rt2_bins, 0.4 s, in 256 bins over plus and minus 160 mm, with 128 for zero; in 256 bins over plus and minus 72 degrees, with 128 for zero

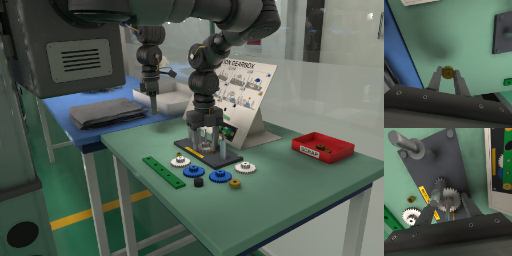R 447 -44 826, 0 0 -100, 98 -20 0, 62. L 421 234 893, 0 0 -100, -49 -87 0, 28. Base. Camera -143 -775 1220, 56 76 -33, 80 -60 -5

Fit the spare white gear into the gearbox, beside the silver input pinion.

0 128 128 128 128 128 128 77 128 128 128 128 128 128 255 128 128 128
